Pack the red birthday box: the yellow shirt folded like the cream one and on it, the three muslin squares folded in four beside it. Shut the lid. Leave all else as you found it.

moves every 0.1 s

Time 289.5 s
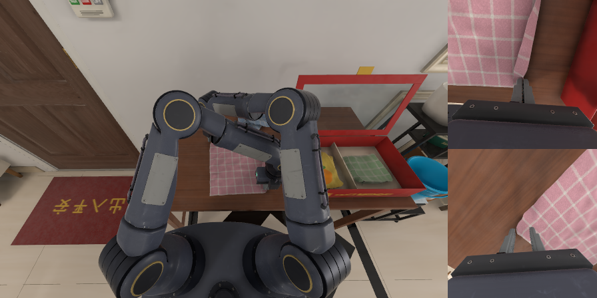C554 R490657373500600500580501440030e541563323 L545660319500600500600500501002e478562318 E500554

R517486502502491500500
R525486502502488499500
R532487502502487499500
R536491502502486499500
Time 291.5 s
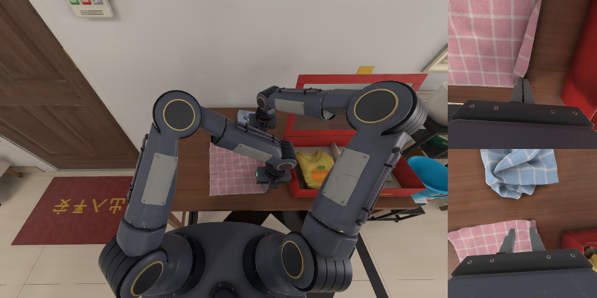C554 R541649378499599514600501501030e576553311 L545660319500600500600500501002e477562318 E500554

R500499499500500500491
R502501499
R504503500499500500500
R505505500497500499500
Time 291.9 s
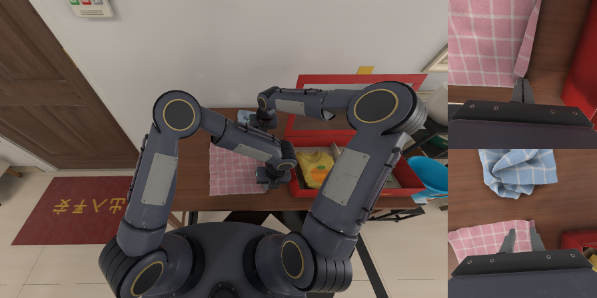C554 R542650378499599513600501502030e577554311 L545660319500600500600500501002e477562318 E500554

R506507500497500499500
R507509500497500500500
R507511500496501500500
R504512500496501499500
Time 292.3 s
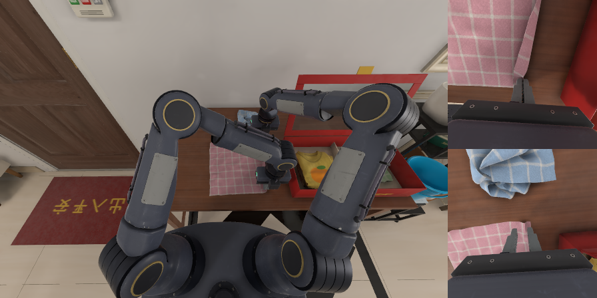C554 R545654378500600508600500501021e577557314 L545660319500600500600500501002e477562318 E500554

R502512500497500499500
R501511499
R500510499499500500500
R499507499499500500500
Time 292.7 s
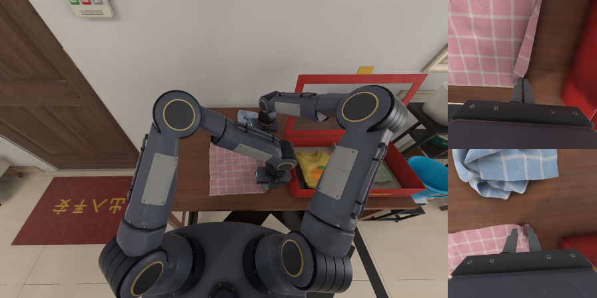C554 R546659379500600505600500501021e577560317 L545660319500600500600500501002e477562318 E500554

R499506499
hold
hold
hold
hold
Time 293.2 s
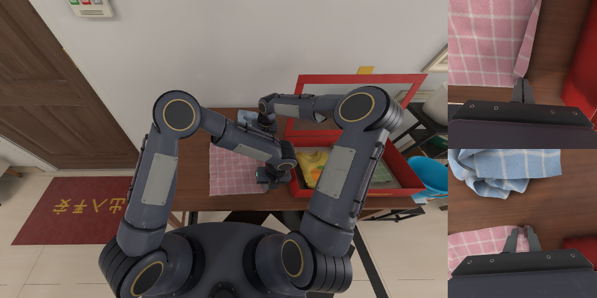C554 R546661378500600504600500501021e577561318 L545660319500600500600500501002e477562318 E500554

hold
R499499500
hold
hold
R499499499
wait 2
R499500499
R499501499
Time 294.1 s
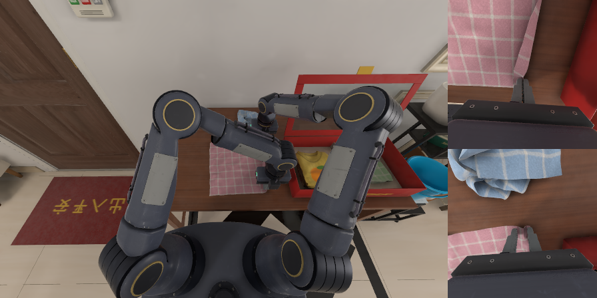C554 R546661379500600504600500501021e577561318 L545660319500600500600500501002e477562318 E500554

R499502499
R500503499
R500503499
R499502499
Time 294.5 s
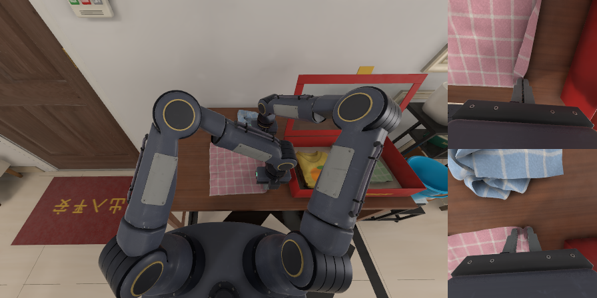C554 R546662379500600504600500501021e577561318 L545660319500600500600500501002e477562318 E500554

R499503499
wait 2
R499502499500500500491
hold
R498502499
hold
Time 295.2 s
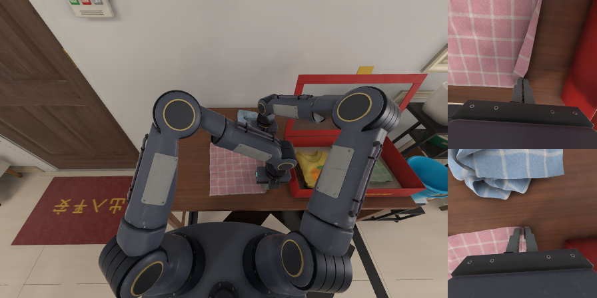C554 R545662379500600504600500501012e577561318 L545660319500600500600500501002e477562318 E500554

R498502499500500500495
R497502499
R497502499500500500497
hold
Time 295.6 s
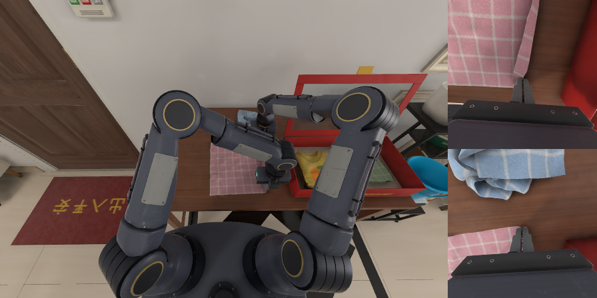C554 R545662379500600504600500501002e576561319 L545660319500600500600500501002e477562318 E500554

R497502499
hold
hold
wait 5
R498498498500500499500 L499496500500500499500
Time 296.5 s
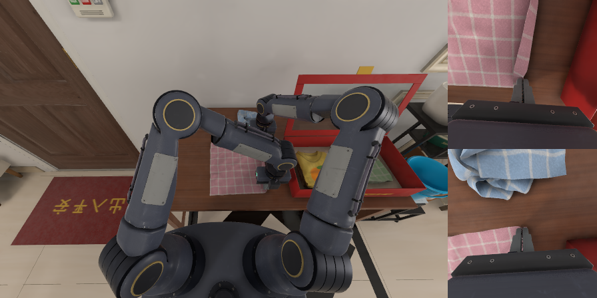C554 R544662379500600504600500501002e576562319 L545660319500600500600500501002e477562318 E500554

R498495498501500498500 L499493500
R498491498502500498500 L498491499500500498500
R499490498502500498500 L498491499500500498500
R498489499502500498500 L497491499500500498500
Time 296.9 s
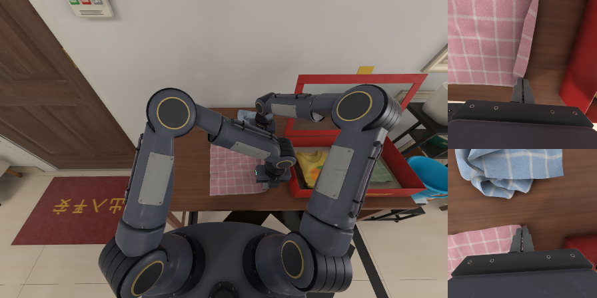C554 R544659378503600506600497501002e575559317 L545657319502600500600498501002e475561318 E500554

R497490499502500498500 L497491499500500498500
R497489499503500497500 L497491499500500498500
R497488499503500497500 L496490499500500498500
R496487499502499497500 L495489499500500498500
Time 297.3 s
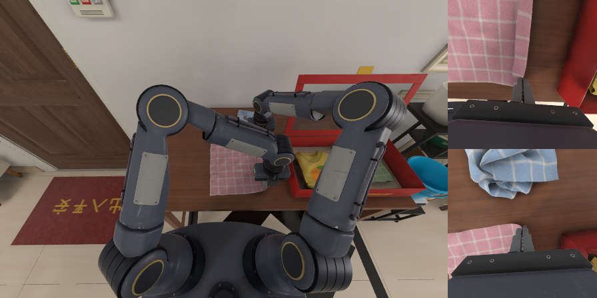C554 R543656378506599509600494501002e573556315 L544654319505600500600495501002e471558317 E500554

R495487498501500496500 L494488499500500498500
R493487498500500496500 L493488499500500498500
R492486499500500496500 L491487499500500497500
R490485499500500495500 L490487499500499497500
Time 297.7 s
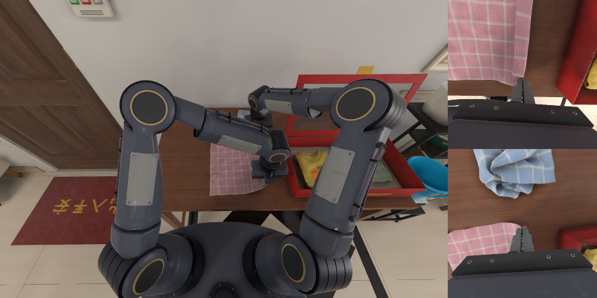C554 R540650378512599510599488501002e569554313 L541648319508600500600492501002e466555315 E500554

R488484499500500495500 L489487498500499497500e481495499
R487485498500500495500 L488487498500500497500e480495499
R485486499500500495500 L485488499500500497500
R483487498500500494500 L484488499500500497500
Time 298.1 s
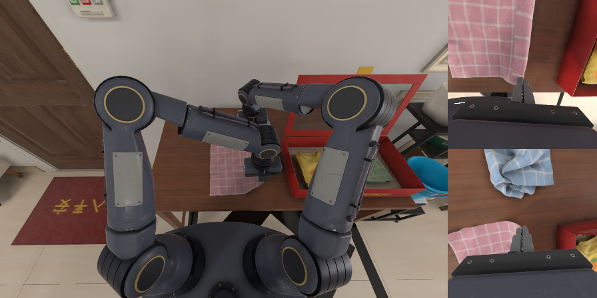C554 R535644378519598510598481501002e564552313 L536643319513599500599487501002e457552314 E500554

R481488498500500494500 L483490498500500497500
R480489498500500494500 L481492497500500497500
R479492498500500494500 L480494498499500496500
R478495498500500494500 L479495498499500496500
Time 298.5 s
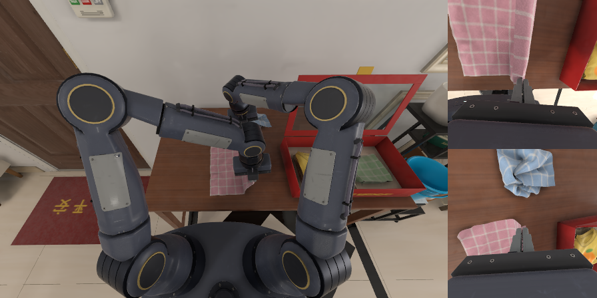C554 R527639377528596510596472501002e555553315 L528640318518598500598482501002e447549310 E500554

R477496498501500494500 L479496498500500496500
R477497497501500494500 L479498498500500497500
R476499497500500493500 L479499498500500497500
R477502498500500493500 L479502498500500497500
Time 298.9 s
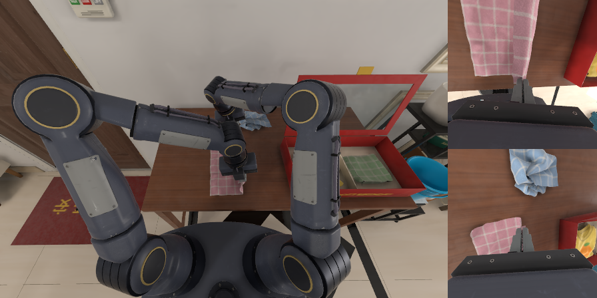C554 R518638377535593511593464501002e544555317 L520639318523597500597477501002e436546305 E500554

R478505498500500494500 L479505498500500496500
R480507498500500495500 L481506498500500496500e479502492
R480509498500500494500 L482507498500500497500e480503493
R482510498501499494500 L484509498500500497500e484502494
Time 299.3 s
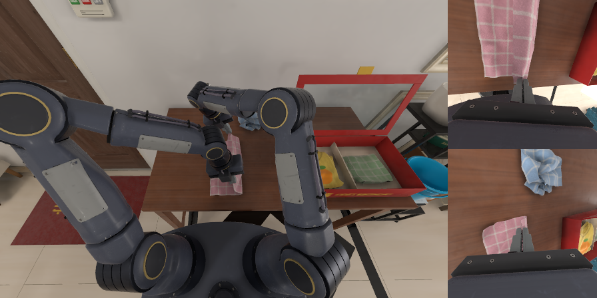C554 R509641376544589510590456501002e534561319 L511641317528596500596472501002e428546301 E500554

R484511498501499495500 L485510498500500497500e486502495
R486511498500500496500 L487511498500500497500e488502497
R488512498500500495500 L489511499500500497500e490503499
R490513499500500495500 L490511499501500497500e491504500
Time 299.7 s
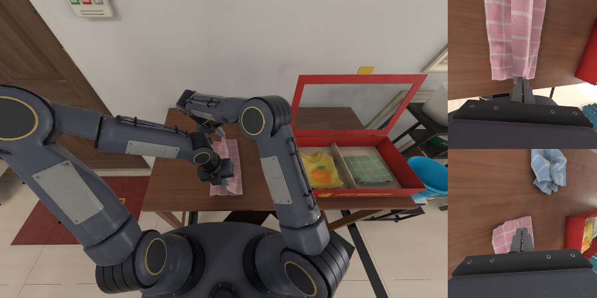C554 R501647376551585511586448501002e525567320 L504646317533594499594467501002e423547299 E500554

R492513499500500496500 L491511498
R493513499500500497500 L493511498500500498500
R494512498500500497500 L495510499500500498500
R495511499501500497500 L495510499500500498500
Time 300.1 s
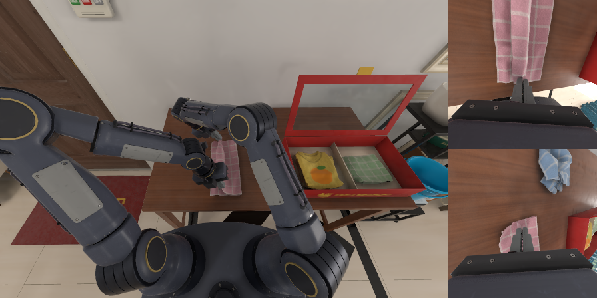C554 R498652376556582511583444501002e519573321 L501651316536593500593464501002e420549300 E500554

R497510499501500497500 L497509498500500498500
R497509498500500497500 L497509499
R498507499500500497500 L497508499500500499500
R498505499500500497500 L498507499500500498500
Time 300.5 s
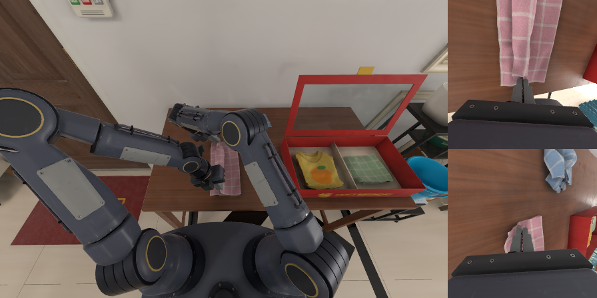C554 R496657375560579511580440501002e515577322 L499655316538592500592462501002e419550301 E500554

R499504499500500497500 L498506499500500497500
R500504499500500496500 L498506499501500497500
R500503499500500497500 L499505499501500498500
L500502499500500499500
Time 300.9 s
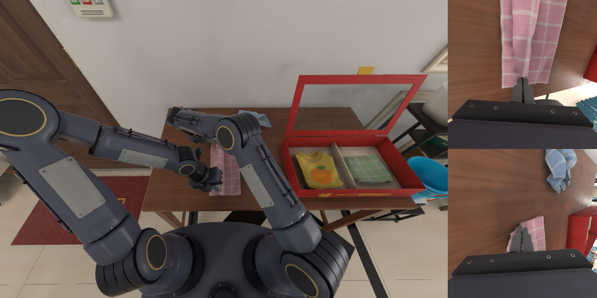C554 R496658375563577511577436501002e512581322 L498658316542591500591458501002e418552302 E500554

hold
hold
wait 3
R502500499 L502500499
hold
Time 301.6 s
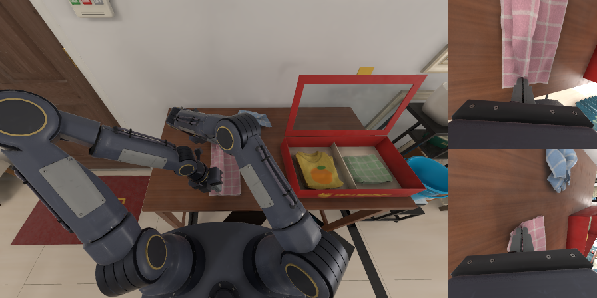C554 R496659375564576511577436501002e512581322 L498658316542591500591458501002e418552302 E500554

hold
hold
R500499500 L500500499500499501500
R500498500501500501500 L500501500500499502500
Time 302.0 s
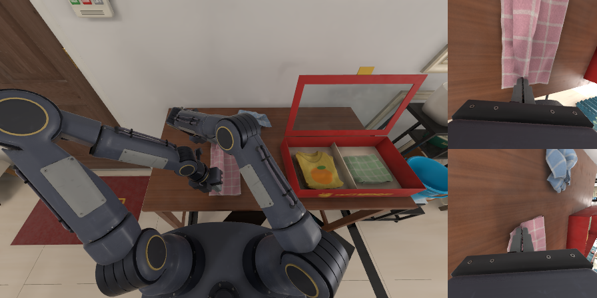C554 R496659375563577511577436501002e512581322 L498658316541591500591459502002e418552302 E500554

R500498500501500502500 L499502499500500503500
R500498500500500502500 L499502499500500504500
Re505502503
hold
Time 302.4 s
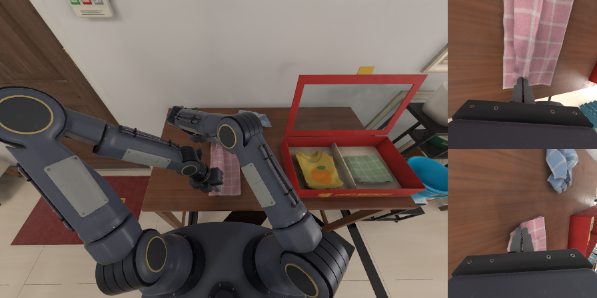C554 R495658376562578511578438501002e513580322 L498659316538593500593462502002e420551303 E500554

hold
hold
R500499499500500501520 L501499499501500501522
R500499499500500503500
R501499499500500504500 L501499499500500502500
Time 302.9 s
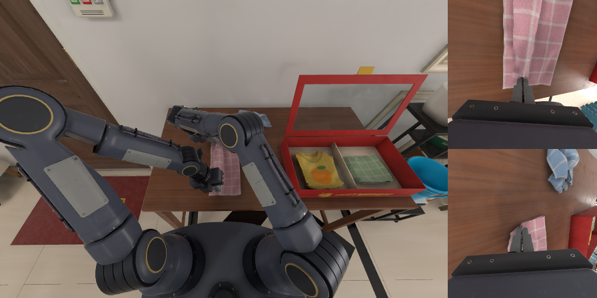C554 R495658376560579511579439501002e514580323 L498659316537593501593463501002e421550302 E500554

R501499500500500504500 L500499499500500503500
R500499500500500505500 L500499499500501504500
R499499499500500506500 L500499499500501504500
R500499498499500505500 L500499499500500504500
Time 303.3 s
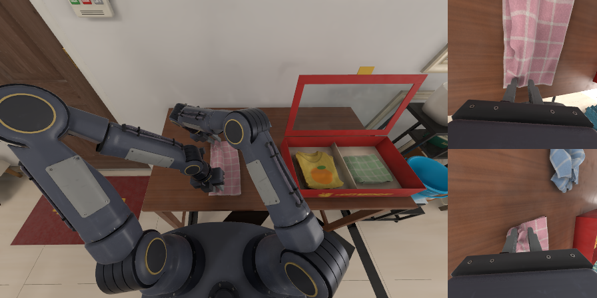C554 R495658376555583511584445501022e517577323 L498659316532595500595468501024e423550303 E500554

R500498499499500505500 L500499499500500504500
R501499499500501504500 L500499499501500503500
R501499499500501503500
R500499499 L500499499500500501500
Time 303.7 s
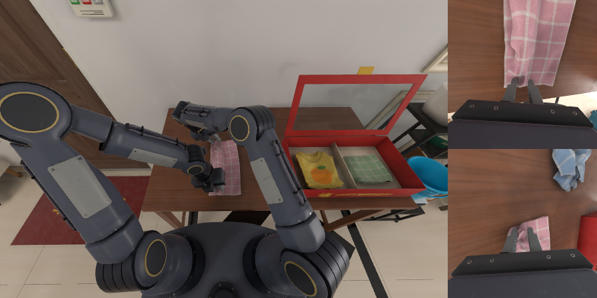C554 R495658376550586510587450501022e520575323 L497658316528596501596472501024e425548302 E500554

hold
hold
hold
R501499499500500501514 L500496499500500501508
R501499499500500503500 L500493499500500502500
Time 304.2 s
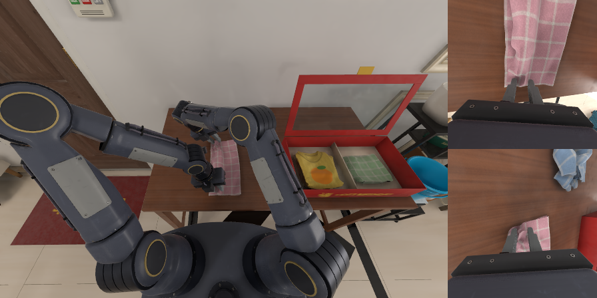C554 R495658376549587509587451501022e520575323 L497658316527596500596473501024e425548302 E500554

R501499499500500504500 L499492499500501503500
R501500499500500504500 L499493499500501503500
R501500499500500504500 L499494500500502502500
R502499499499500504500 L499495499501503502500
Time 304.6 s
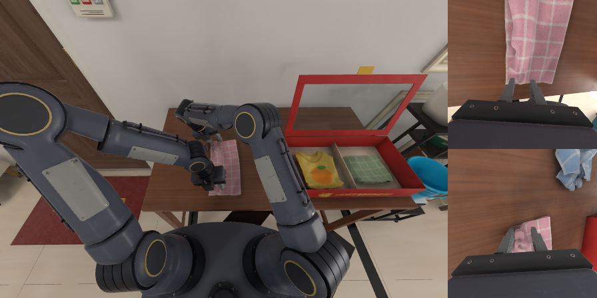C554 R495658376544589509590456501036e523573324 L496655316524597500597476499032e425547300 E500554

R502499499499500505500 L499495499501504502500
R502499499499500506500 L499495499501505502500
R501500498500500506500 L499495499501505502500
R501500498500500506500 L499495499502506501500
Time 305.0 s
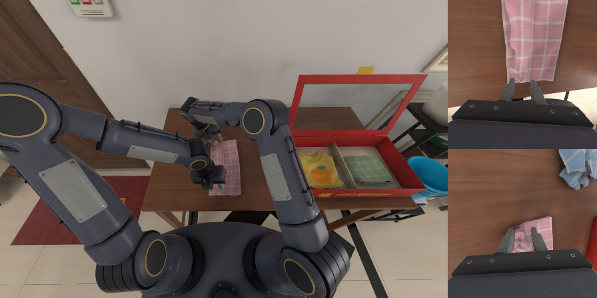C554 R495658375537593508593463502036e528571324 L496653316521598500597479492032e425547299 E500554

R501500499499501507500 L499496499502506501500
R501500499499501508500 L498496500501507502500
R501501499499500508500 L498496500501507502500e497503503
R501500498499500509500 L498496499501507502500e497503502
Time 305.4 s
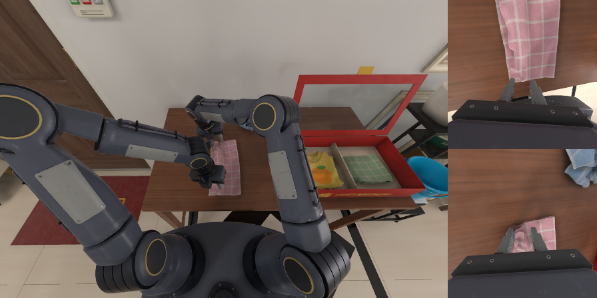C554 R495659375527596507596473501036e534569325 L495651316519598500597481482032e424547299 E500554

R501501498499500509500 L498496499502508502500e498501500
R501501499499500509500 L498496499502508502500
R500502498499500509500 L498496499501508502500
R501503498499500509500 L498496499501508502500
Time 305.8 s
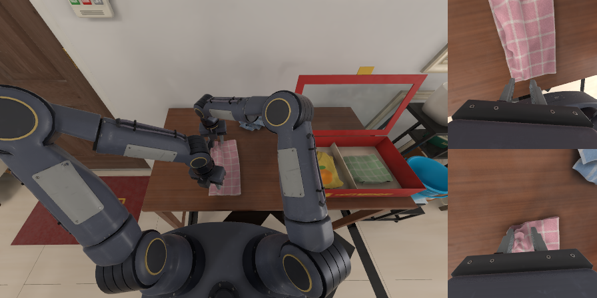C554 R495660375514599505599486502036e541567326 L494650316516599500594485470032e423547299 E500554

R501503499499500510500 L498496499501508502500
R499502498499500509500 L498497499501508502500
R495500499500500506500 L498497499501507502500
R490499499500500504500 L498497499502507501500
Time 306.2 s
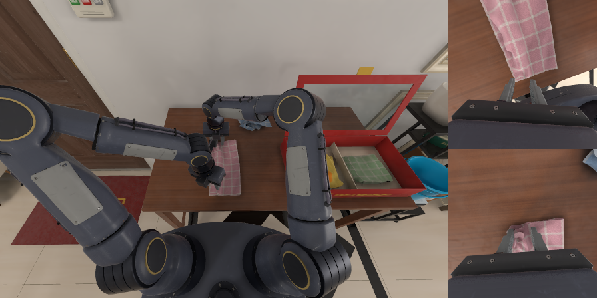C554 R494661375502600504600498502036e546567326 L493649316513599500590488459032e422547298 E500554

R486498499 L498497499501507501500
R483497499 L498498499501506501500
R484498499 L499498499501505500500
R486499498 L499498499501505500500
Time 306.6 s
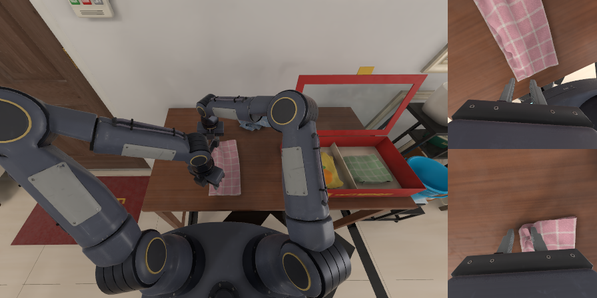C554 R489660374500600504600500502036e543568327 L492648316512599500587489452032e422547297 E500554

R487500499 L499498499500505500500
R488502499 L499498499500504500500
R490502499 L499498499501503501500
R491500499 L499498499501504501500
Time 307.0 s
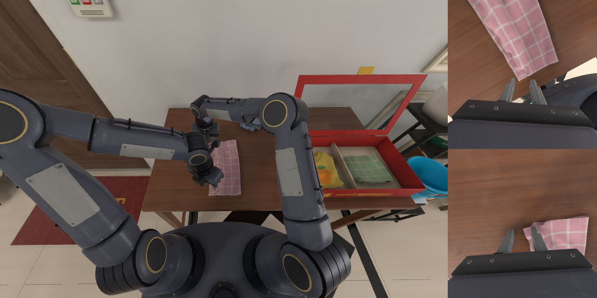C554 R483661374500600504600500502036e538570327 L491647316512599500583490445032e421547297 E500554

R492499499 L499498499501504500500
R493500499 L499498500
R496500499 L500498499500501500500
R499499500 L500499499
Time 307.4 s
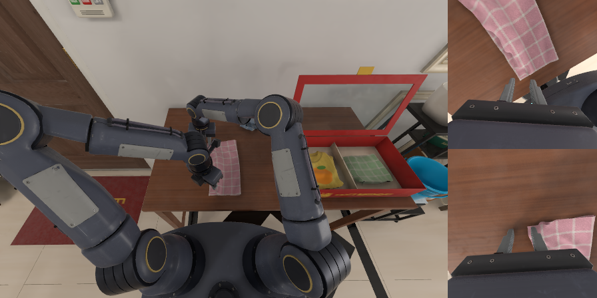C554 R480661374500600504600500502036e536571327 L491647316512599500581490442032e420547296 E500554

hold
hold
R501491499500500500496 L500499499500502500500
R502483499 L500498499501503500500
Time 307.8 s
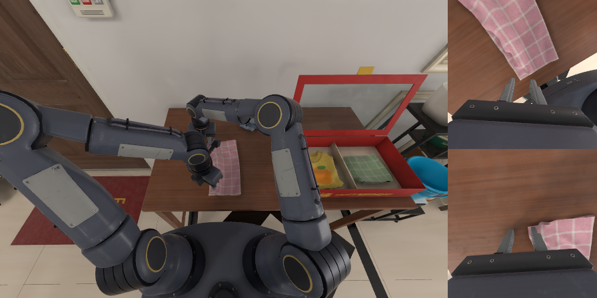C554 R480660374500600504600500502036e536571327 L490647316512599500580490441032e420547296 E500554

R502481499e506495498 L499497499501504500500
R503485498 L499498499501504500500
R505487499499497500500 L499498500500504500500
R507488498499493501500 L499498500500505500500
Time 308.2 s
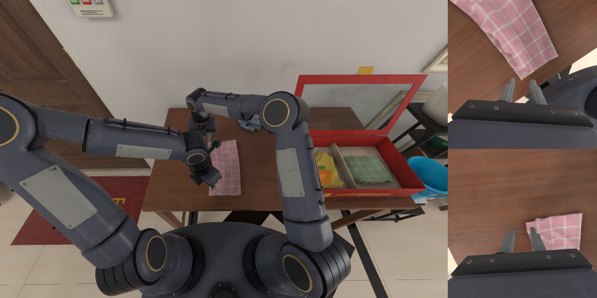C554 R481653374500600503600500503032e539568326 L490646316512599500577491436032e419547295 E500554

R510489498499491501500 L499498500501506500500
R513489498500490501500 L499498499501506500500
R516489497500489501500 L498499499501506501500
R518489497499488501500 L499500500501507501500e496504504
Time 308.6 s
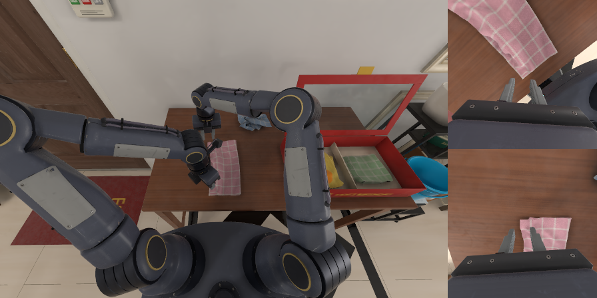C554 R486648374498600503598502518032e545565325 L489645316512599500571492430032e418547295 E500554

R521491497499487500500 L499500500501508500500
R522492496499486501500 L499499501501508500500
R522494495499485501500 L499499500501509500500
R522496495500484501500 L499499501501510500500
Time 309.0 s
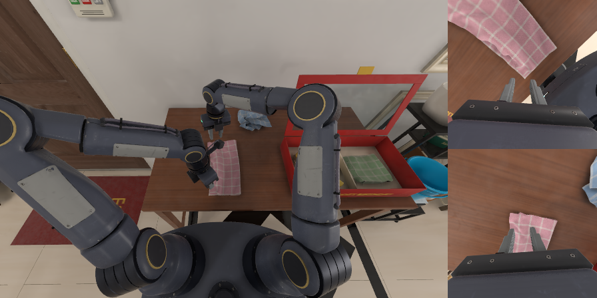C554 R495645372496600500592503538032e554562323 L488645317512599500561493421032e416548296 E500554

R523497494501483501500 L498500502501510500500
R523497493501483502500 L499500503502510500500
R523497493501483502500 L499500504502510500500
R523498492501482502500 L498499506502511500500
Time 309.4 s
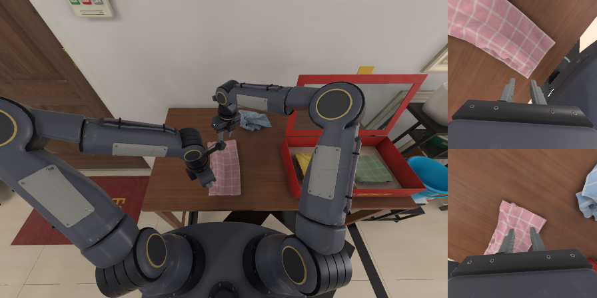C554 R504644370494600501580505560032e564560320 L488645318512599500549494413032e415550297 E500554

R521499490501482501500 L498499509501511500500
R518499490501482501500 L498499510501511500500
R515499490501482501500 L498500511501511500500
R513500488501482502500e519501495 L499500512502511500500
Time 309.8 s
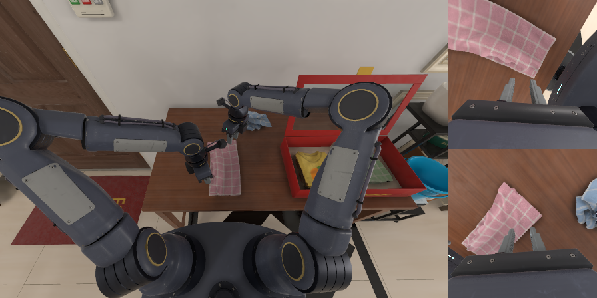C554 R512644367492600501563505578032e572558317 L487645322512599500535495407032e413553299 E500554

R511501487501483502500e518501495 L500500514502510500500
R509502487502484501500e515500494 L501501514502509500500e498512513
R507502486502485501500 L501502515501509501500
R507502485501485501500 L502502515501509501500
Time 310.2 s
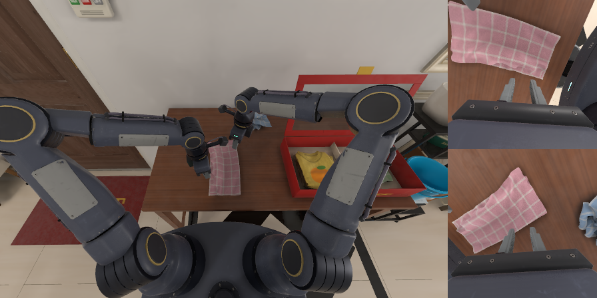C554 R516645361489599501539504592032e579558314 L487646329512599500519498402032e412557304 E500554

R505503486501486501500 L503502516501508500500
R503503487501488501500 L502502515501507500500
R502503487501489501500 L501502514501506500500
R501502487501490500500 L502502513501505500500
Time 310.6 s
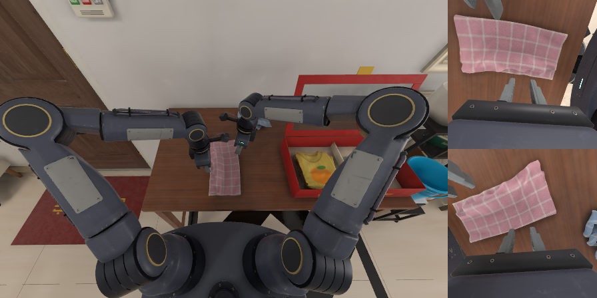C554 R518646355488599500521503598032e583557312 L488647336512599500508499400032e413561309 E500554

R500502487501491500500 L502502513501504500500
R499503488501491500500 L502502512501503500500
R500503489501492500500 L501502511501502500500
R499502489501493500500 L501502510501502500500
